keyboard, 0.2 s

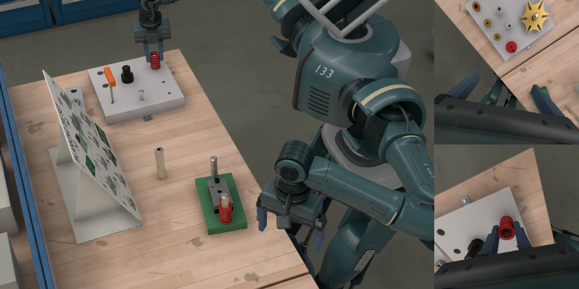R -232 1265 1815, 0 100 0, 98 0 19, 31. L 114 1100 941, 0 100 2, -88 -1 48, 110. Base. Camera 1343, -2 67 74, 100 3 0

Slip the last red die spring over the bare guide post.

R> d4 r17 s9 x4
